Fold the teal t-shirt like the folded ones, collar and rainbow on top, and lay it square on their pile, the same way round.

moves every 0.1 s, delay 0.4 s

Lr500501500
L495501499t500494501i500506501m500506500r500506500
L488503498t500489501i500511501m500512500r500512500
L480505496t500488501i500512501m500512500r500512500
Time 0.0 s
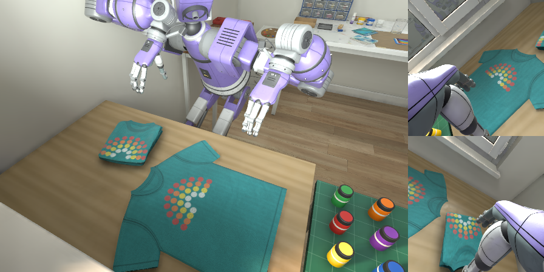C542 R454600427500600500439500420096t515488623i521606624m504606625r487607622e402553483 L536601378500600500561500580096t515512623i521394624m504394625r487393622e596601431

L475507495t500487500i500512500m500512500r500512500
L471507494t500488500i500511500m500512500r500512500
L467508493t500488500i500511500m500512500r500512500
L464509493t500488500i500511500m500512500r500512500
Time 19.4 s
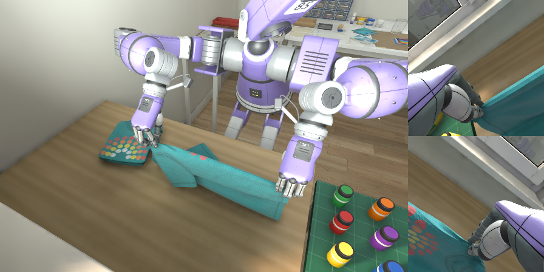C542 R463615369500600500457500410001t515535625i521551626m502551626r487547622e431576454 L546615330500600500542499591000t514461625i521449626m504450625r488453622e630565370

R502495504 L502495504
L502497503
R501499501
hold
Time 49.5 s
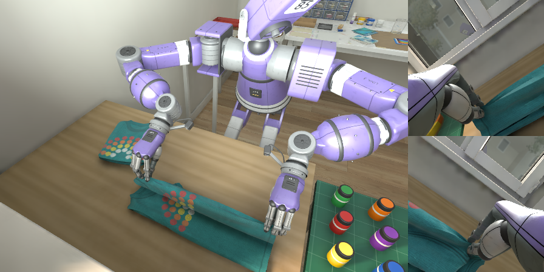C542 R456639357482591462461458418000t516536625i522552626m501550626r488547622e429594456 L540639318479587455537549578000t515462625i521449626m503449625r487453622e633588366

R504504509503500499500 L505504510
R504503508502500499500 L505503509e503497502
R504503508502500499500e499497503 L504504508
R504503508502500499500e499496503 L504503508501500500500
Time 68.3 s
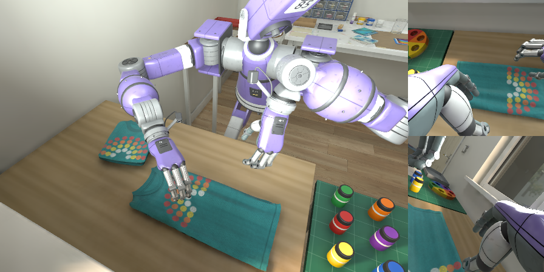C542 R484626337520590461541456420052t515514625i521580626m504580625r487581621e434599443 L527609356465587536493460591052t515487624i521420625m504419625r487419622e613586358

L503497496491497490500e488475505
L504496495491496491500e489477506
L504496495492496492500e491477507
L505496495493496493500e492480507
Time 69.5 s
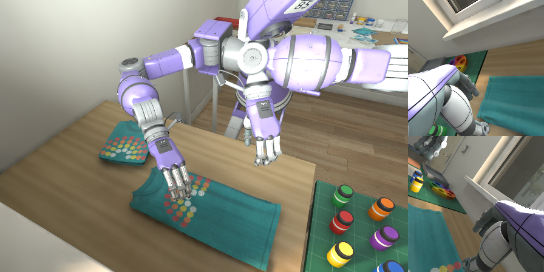C542 R484626337520590461541456420052t515514625i521580626m504580625r487581621e434599443 L531606351499600501472499596052t515487624i521420625m504419625r487419622e599556363

R501500496503496503500 L494504502499498501500
R502500494504494504500 L492505502499498502500
R502500493505493504500 L490506502499498502500
R503501493505492504500 L489507503499497502500
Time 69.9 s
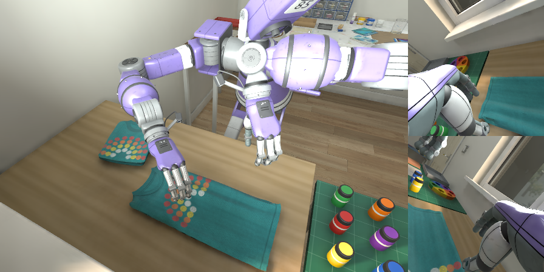C542 R484626337520590462542457420052t515514625i521580626m504580625r487581621e435598442 L530606351500600500470500595052t515487624i521420625m504419625r487419622e597555363

R503501493505492504500 L489509503499496502500
R503501492505491505500 L488510503498496502500
R503502492506491505500 L487510503498496502500
R503503492506491505500 L487511503498496502500
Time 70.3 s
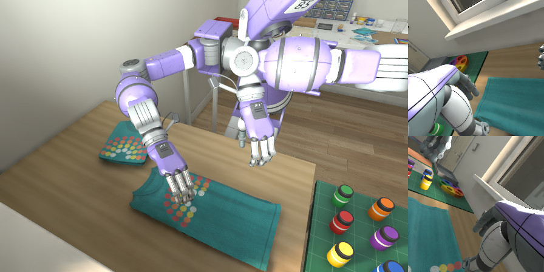C542 R485626335518593469551464422052t515514625i521580626m504580625r487581621e437597437 L527608352498600498467501595052t515487624i521420625m504419625r487419622e594556363

R503503492506491505500 L488512503498496503500
R504504492506491505500 L488513503498495503500e484503501
R504505492505491505500 L488515504499495502500
R503506493505491505500 L488515504499496502500
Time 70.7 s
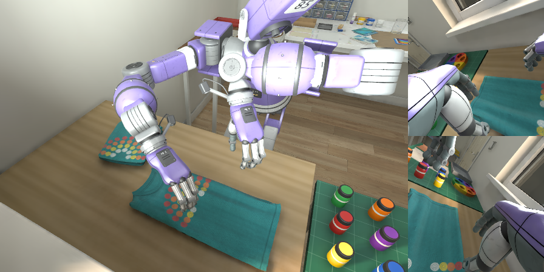C542 R486627332515597479563475427052t515514625i521580626m504580625r487581621e442596429 L521613353495600495461502592052t515487624i521420625m504419625r487419622e588557362

R503506493505492505500 L489515503499496502500
R504507493504492504500 L490516503499495502500
R503507494503492503500 L490516503499495502500
R503507495503493503500 L491516502499496501500
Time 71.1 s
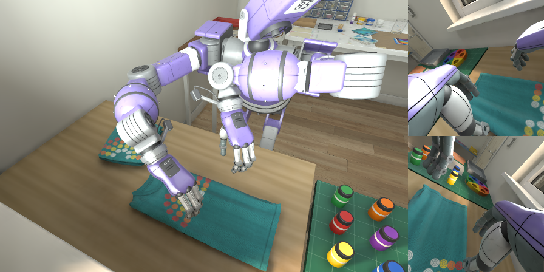C542 R488629329510599489575485435052t515514625i521580626m504580625r487581621e449595420 L516619354492599493455503589052t515487624i521420625m504419625r487419622e581559362

R503507496502494503500 L492517502499496501500
R503508497501495502500 L494517502499496501500
R502509497501495501500 L494517502499496501500e487507502
R502509498501496501500 L495516502499496501500
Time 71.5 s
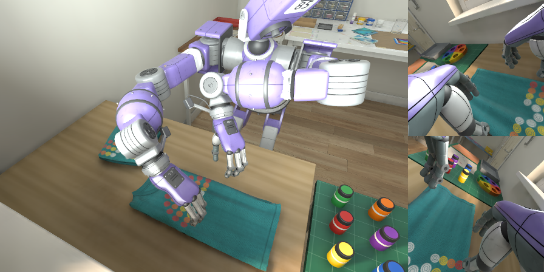C542 R489633326505600497583494445052t515514625i521580626m504580625r487581621e460594411 L511626355490599490448503585052t515487624i521420625m504419625r487419622e573565362

R502510499500497500500 L496516502500496500500
R501511499500497500500 L497515502500497500500
R501512499500497500500 L498515502500497500500
R502512499500498500500 L499515501500497500500
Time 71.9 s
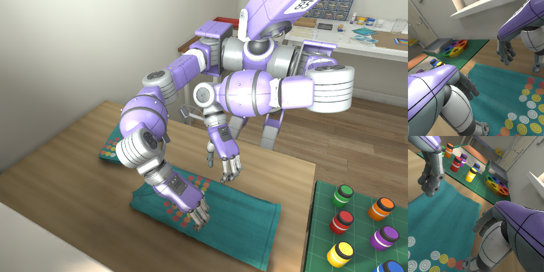C542 R490636325503600499587496451052t515514625i521580626m504580625r487581621e465594408 L508633356489599488444504582052t515487624i521420625m504419625r487419622e569567362

R501513499500498500500 L499515501500498500500
R500512499 L498514501500498500500
R501510500500499500500 L499512500500498500500
R501509500 L499510500500498500500
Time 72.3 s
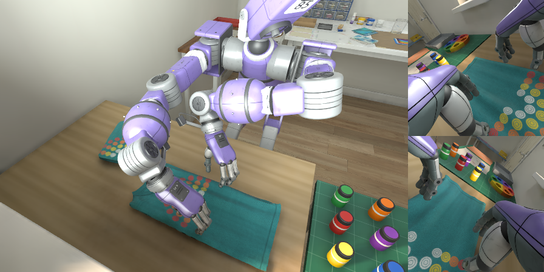C542 R491641325504600499589496455052t515514625i521580626m504580625r487581621e468596406 L507640357490599488439504579052t515487624i521420625m504419625r487419622e565572362

R501508500500499500500 L500508500
R500504500 L500505500
hold
hold
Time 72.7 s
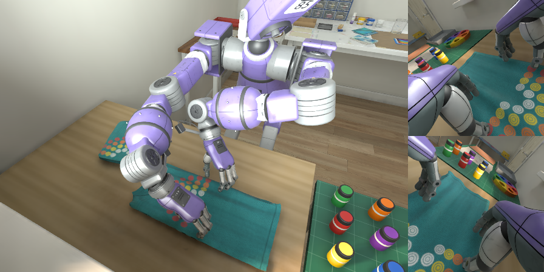C542 R491646324504600499590496457052t515514625i521580626m504580625r487581621e470599405 L507646357491599487436504577052t515487624i521420625m504419625r487419622e562577362

R500500500
R500502500 L500501500
R500503500 L500503500
R500504500 L500504500
R500504500 L500503500
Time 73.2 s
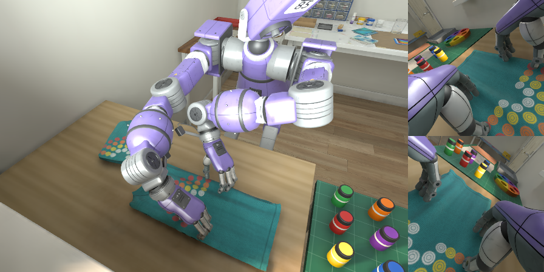C542 R491647325504600499590496457052t515514625i521580626m504580625r487581621e471599405 L507647357491599487436504577052t515487624i521420625m504419625r487419622e562577362

R501504500 L499503499
R501504500 L499503499
R500504500 L500504500
R500504500 L500504500
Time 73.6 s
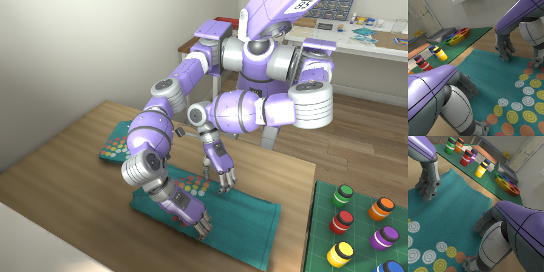C542 R491649324504600499590496457052t515514625i521580626m504580625r487581621e471600405 L507649357491599487436504577052t515487624i521420625m504419625r487419622e562578362

R500504500 L499503499
R500504500 L499503499
R500504500 L500504500
R500504500 L500504500
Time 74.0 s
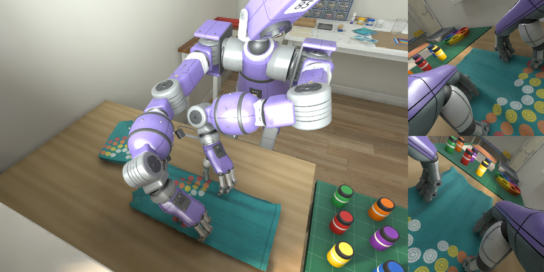C542 R491651325504600499590496457052t515514625i521580626m504580625r487581621e472601405 L506650357491599487436504577052t515487624i521420625m504419625r487419622e561579362

R500504500 L500503500
R500504500 L500503499
R500504500 L499504499t500499501
hold
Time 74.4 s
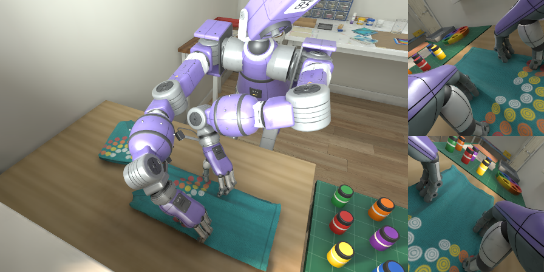C542 R491652325504600499590496457052t515513625i521580626m504580625r487581621e472601405 L506652357491599487436504577052t515487624i521420625m504419625r487419622e561580362

R500505499 Lm500501501
L500503499
hold
R499504500t500501500
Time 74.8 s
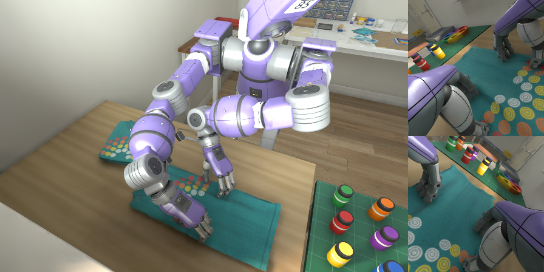C542 R491652325503600499590497457052t515513624i521580626m504580625r487581621e472601405 L506652357490599487436504577052t515487624i521420625m504419625r487419622e561581362

Ri500501500
Lt501500500
Rm500501501
Rt499501500
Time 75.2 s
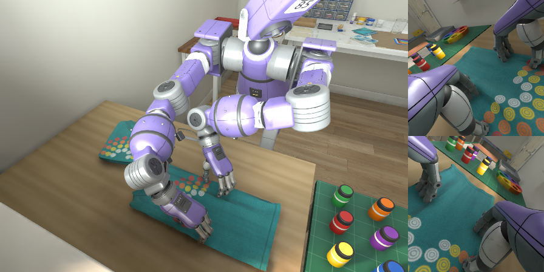C542 R491652324503600499590497457052t515513624i521580626m504580625r487581621e473601404 L506652357490599487436504577052t515487625i521420625m504420626r487419622e561581362

Rt500505500i500495500m500495500r500495500 Lt501495500i500505500m500506500r500505500
R499505500
Rt500505500i500495500m500494500r500495500 Lt500495500i500505500r500505500
Rt500505500i500494500m500495500r500495500 Lt500495500i500505500m500506500r500505500
Ri500494500m500495500r500495500 L500504499t500495500i500505500r500505500
R500504500t500501500i500494500m500495500r500495500 Li500505500m500505500r500505500
Ri500494500m500495500r500495500 Lt500494500i500505500m500505500r500505500
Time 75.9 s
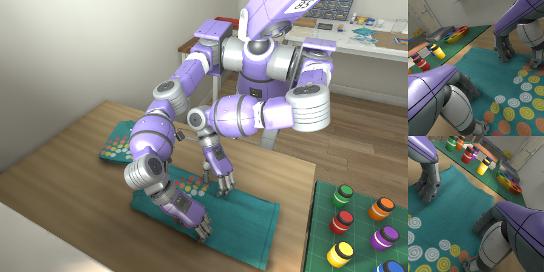C542 R491652324503600499590497457048t515513624i521577626m504577625r487577621e473601404 L506652357490599487436504577047t515485625i521423625m504423626r487423622e561581362

Ri500493500m500495500r500496500 Li500505500m500505500r500505500
Ri500493500m500495500r500496500 Lt500493499i500505500m500505500r500505500
R499505499t500501500i500493499m500495500r500496500 Lt500493499i500505500m500505500r500505500
Ri500493499m500495500r500496500 Lt499493499i500505500m500505500r500505500
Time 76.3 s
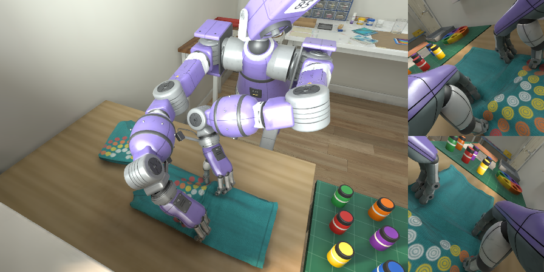C542 R491652325503600499590497457041t515514624i521570626m504570625r487570621e472601405 L506652356490599487436504577037t515482625i521430625m504429625r487429622e561581362

Ri500493500m500495500r500496500 L500503500i500505500m500504500r500505500
R499505500500500500500i500495500m500495500r500496500 Lt499496500i500506500m500504500r500505500
Ri500494500m500495500r500496500 L500504500t500496501i500506500m500504501r500505500
Ri500493499m500495500r500496500 Lt500496500i500506499m500504500r500505500
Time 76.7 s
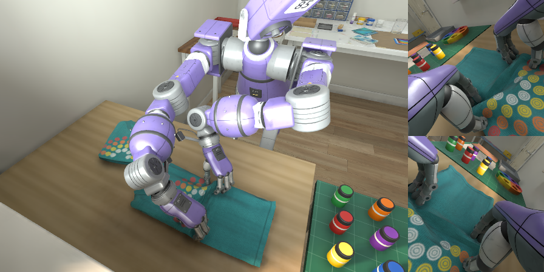C542 R491652324503600499590497457036t515513624i521564626m504564625r487566621e473601404 L506652356490599487436504577027t516477624i521435626m504434625r488434622e561581362

Ri500493500m500495500r500495500 Lt500494500i500506500m499504501r500505500
Ri500493499m500495500r500495500 Lt500493500i500506500m499504501r500505500
Ri500493498m500495500r500495500 Li500506500m500504501r500506500
R499504500m500495500r500495500 Lt499493499i500507498m500505500r500506500
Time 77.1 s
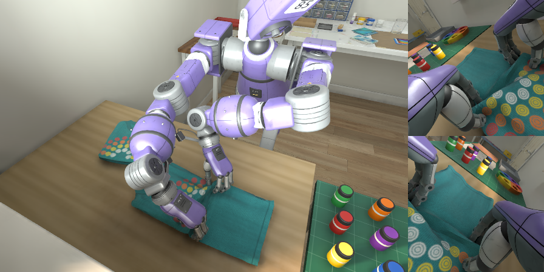C542 R492652324503600499590497458029t515513624i521556626m504557625r487560621e473601404 L506652356491599487436504577016t515472625i521442626m505440625r488441622e561581362

Rm500495500r500495500 L499504500t499493499i500507498m500505500r500506500
R499505500t501514499i500499499m500499499r500493500 Lt499495499m500505500r500506499
Rt502528495i499493496m501496497 Lt500494499i499502499m500501500
Rt503539489i498488493m501493495 L500504500t501481494i498510496m500504498
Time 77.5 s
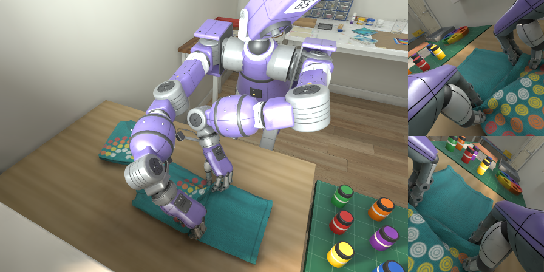C542 R492652324503600499590497458022t515513624i521548625m504552625r487555621e473601404 L506652356491599487436504577008t516469625i521447626m504444625r487446622e561581362

Rt503536488i498488493m501491496 Lt503468488i498516493m501507496
Rt503533488 Lt504460481i498521490m501510495
Rt503533488m500491496
Rt503533488
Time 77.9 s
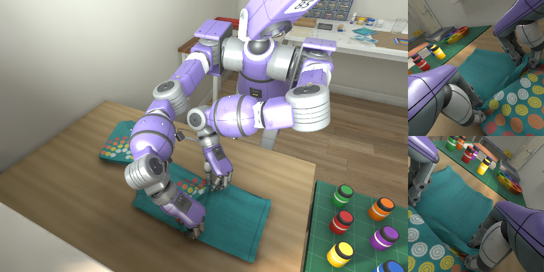C542 R491652325503600499590497457006t515523624i521540622m505547624r487547622e472601404 L506652356491599487436504577005t515469626i521450626m504448625r487452622e561581362

R499505500t503534488
Rm502492496 L500504500
Rt503534487
hold
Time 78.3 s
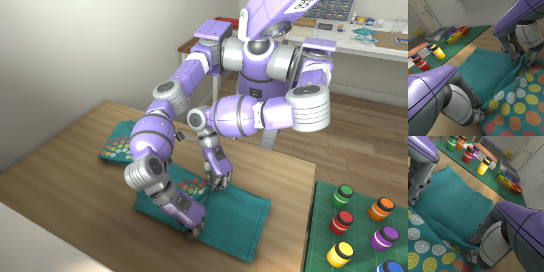C542 R491652324503600499590497457004t516526623i520543623m506545624r487547621e472601404 L506652356490599487436504577002t515467625i520450625m504449625r487452622e561581362

Lt504461482
hold
R500504500
hold
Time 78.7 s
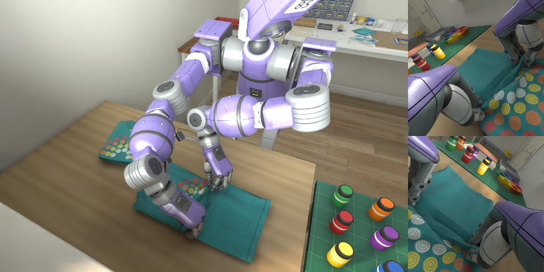C542 R491652325503600499590497458003t516527624i521544623m504545624r487547621e472601405 L506652356490599487436504577002t515467625i520450625m504449625r487452622e561581362

R500505499 L500504500
hold
Li498522489
hold
hold
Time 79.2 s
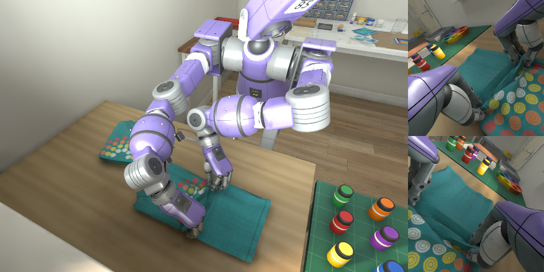C542 R491652324503600499590497457003t516527624i521544623m504545624r487547621e472601404 L506652356490599487436504577002t515466625i520450626m504449625r487452622e561581362

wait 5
R499502500 L500501500
R499499500 L500498500
R499495500 L500495500
R499492501i498484491 L500492501500499501500m501510495
R498490501 L500490501
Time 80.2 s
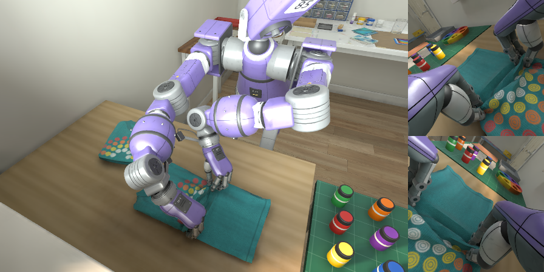C542 R491652324503600499590497457003t516527624i521544623m504545624r487547621e473601404 L506652356491599487436504577002t516466625i521449626m504449625r487452622e561581362

R498489500 L499490500
R499488500 L499489500
R499488501 L499488501
R498487501 L499487501
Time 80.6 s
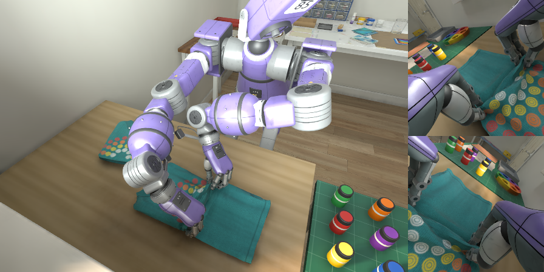C542 R491650325503600499590497457003t516527624i521544624m504546625r487547621e471601405 L506649357490599487436503577002t516466625i521449626m505448625r487452622e561580362

R498486501 L499487501
R498485501 L499487501
R498485501500501500500 L498486501500501500500
R497484501 L498485501e500488503
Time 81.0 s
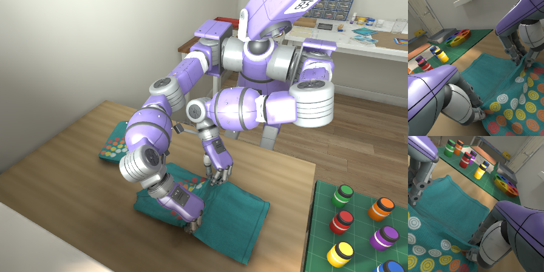C542 R490644325503600499590497457003t516527624i521545624m504546625r487547621e470598405 L506643357490599487436503576002t516466625i521449626m506448625r487452622e562576362

R497484502 L498484501e500488503
R497484502 L498484501e499484505
R497483502500501500500 L498484501500501500500e499479507
R497483502 L497484502e501484505
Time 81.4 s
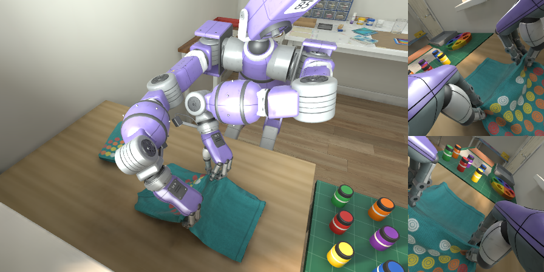C542 R489638325503600499590497457003t516527624i521545624m504546625r487547621e469596406 L505638357490599487436503577002t516466625i521449626m506448625r487452622e562574363

R497482502 L497483502e500489504
R497483502500501500500 L498483501
R497482502 L498482501500501500500
R496482502501501500500 L497482502500502500500
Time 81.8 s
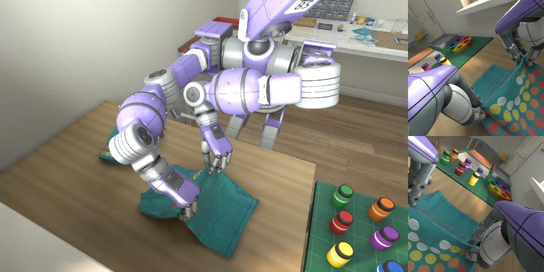C542 R488630326503600498590497456003t516527624i521545624m504546625r487547621e467592407 L504631358490599487437503578002t516466625i521449626m506448625r487452622e562567365

R496482502501501500500 L498483502
R496482502500501500500 L498483502
R496483503500501500500 L497482502500501500500
R496482503500502500500 L497483502
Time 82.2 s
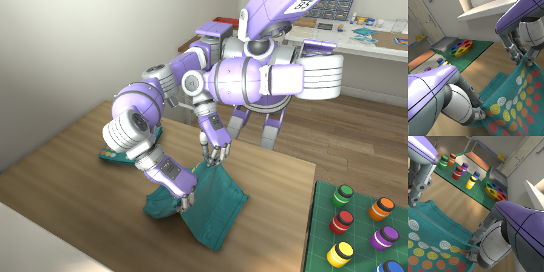C542 R487623327503600498589496455003t516527624i521545624m504546625r487547621e466588407 L503623358489599487438503578002t516466625i521449626m506448625r487452622e562562366

R495482503 L498483502500502500500
R495482503500501500500 L498483502
R496482503500502500500 L497482502500501500500e500489506
R495483504 L496483502500502500500
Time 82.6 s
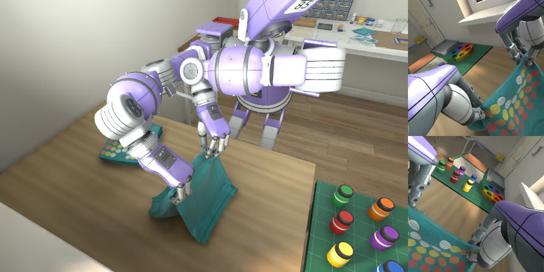C542 R485614328503600499588496453003t516527624i521545624m504546625r487547621e465583408 L502615359489599488439503579002t516466625i521449626m506448625r487452622e563558368

R495483504500502500500e497489504 L497483503500502500500
R495484504500502500500e497488503 L497484503500502500500
R495485504500502500500 L497484502500502500500
R494485504500503500500 L498485502500503500500
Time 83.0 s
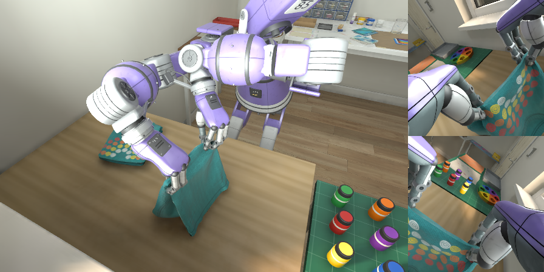C542 R483607329503600499587496451003t515527624i521545624m504546625r487547621e465580408 L501608360489599488441503580002t516466625i521449626m506448625r487452622e563555370

R495486504500503500500 L498486502500503500500
R496487504500502500500 L498486502500502500500
R495488504500502500500 L498487502500502500500
R495488505500503500500 L498488503500503500500
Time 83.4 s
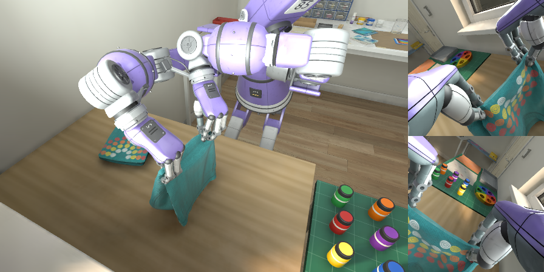C542 R480600331503600498586496448003t515527624i521545624m504546625r487547621e463576410 L499601361489599488443503582002t516466625i521449626m506448625r487452622e563552372

R496489505500503500500 L499488503500503500500
R496490505500504500500 L499488503500504500500
R496490506501504500500 L500489503500504500500
R496491506501503500500 L500491503500504500500
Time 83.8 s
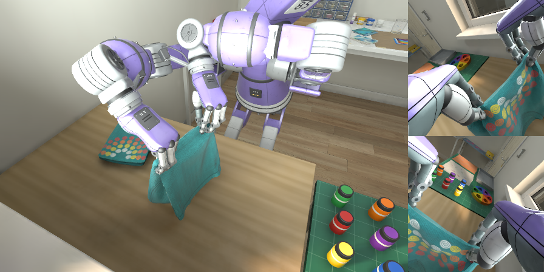C542 R478594333503600498583496445003t515527624i521544624m504546625r487547621e462573412 L498595362488599489447503584002t516466625i521449626m506448625r487452622e563549373

R497491505500503500500 L500491503500503500500
R497492505500503500500 L500491503500503500500
R497493505500503500500 L500492503500504500500
R497494505500503500500 L500493502500504500500e503494503
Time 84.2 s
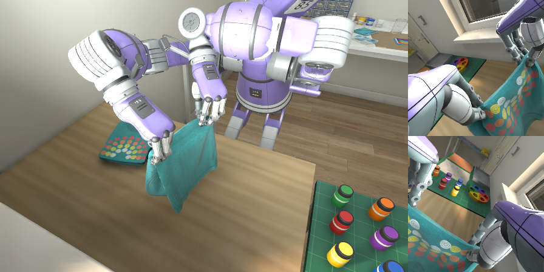C542 R476589336503600499580497440003t515527624i521544624m504546625r487547622e459571415 L498590364488599490452503588002t516466625i521449626m506448625r487452622e565547374

R498495504500503500500 L500494502500503500500
R498495504500503500500 L500495502500502500500
R498496503 L500495502500502500500
R498498502500501500500
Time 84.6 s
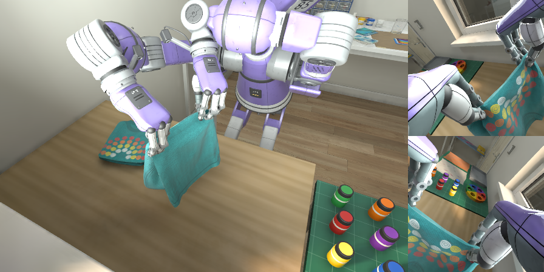C542 R475586338503600498577496436003t515527624i521544624m504546625r487547622e456570417 L498586365487599490457503590002t516466625i521449626m506448625r487452622e566545375

R500499500
hold
hold
hold
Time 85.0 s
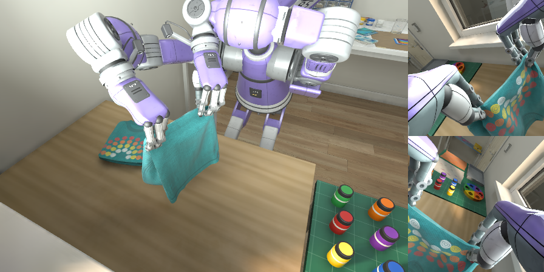C542 R474585339503600498575496434003t515527624i521544623m504546625r487547622e454570419 L498584366487599490459503591002t516466625i521449626m506448625r487452622e566544376

hold
hold
hold
hold
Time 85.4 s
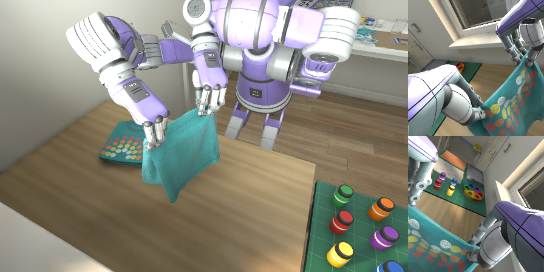C542 R474585339503600498575496434003t515527624i521544623m504546625r487547622e455570419 L498584366487599491459503591002t516466625i521449626m506448625r487452622e566544376

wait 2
B497496492
B491489477
B483481460
B479476449
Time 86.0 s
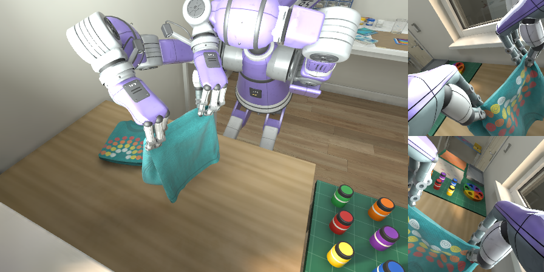C542 R474585339503600498575496434003t515527624i521544623m504546625r487547622e455570419 L498584366487599491459503591002t516466625i521449626m506448625r487452622e566544376

R499499503 B477474446
B481478454
B487485467
B495494486
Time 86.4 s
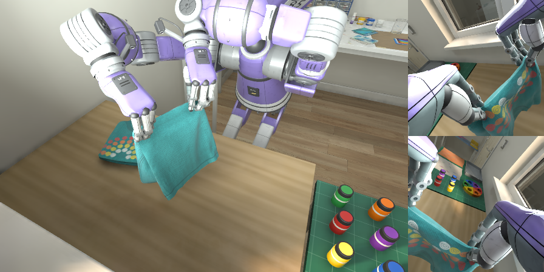C542 R464585349503600498571497430003t515527624i521544623m504546625r487547622e449570430 L489585374486599492465503594002t516466625i521449626m506448625r487452622e558544380

hold
hold
hold
hold
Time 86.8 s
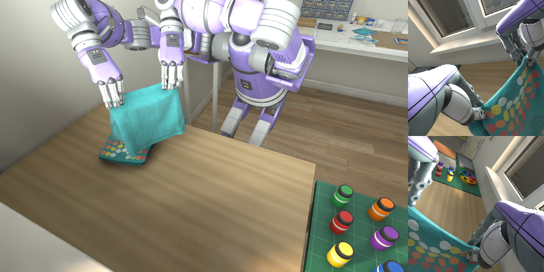C542 R441584378503600497560496420003t514527624i521544623m504546625r487547622e439570459 L470584399486599493479504598002t517466625i521449626m506448625r487452622e539544394

hold
hold
hold
hold
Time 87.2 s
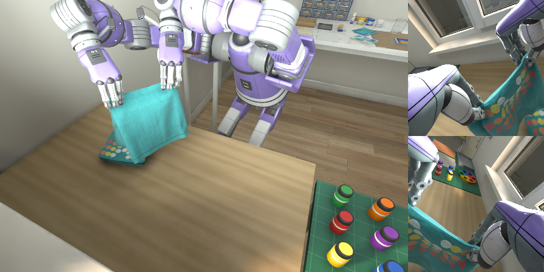C542 R442585376503600497560496420003t514527624i521544623m504546625r487547622e439570458 L471584397485599493479503598002t517466625i521449626m506448625r487452622e540544393

hold
hold
hold
hold
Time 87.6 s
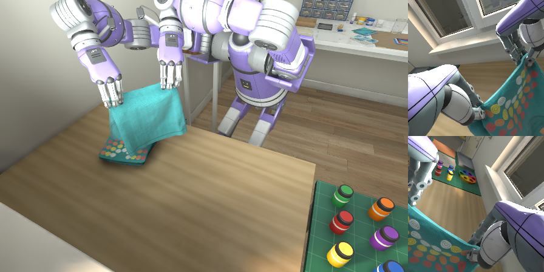C542 R442585376503600497560496420003t514527624i521544623m504546625r487547622e439570458 L471584397485599493479503598002t517466625i521449626m506448625r487452622e540544393

hold
hold
hold
hold
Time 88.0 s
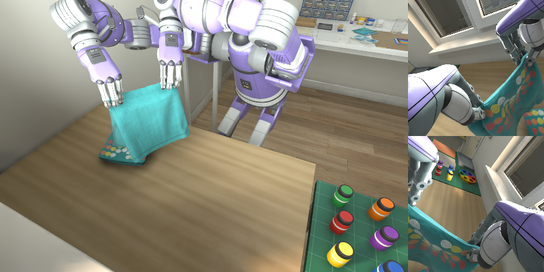C542 R442585376503600497560496420003t514527624i521544623m504546625r487547622e439570458 L471584397485599493479503598002t517466625i521449626m506448625r487452622e540544393

hold
hold
hold
hold
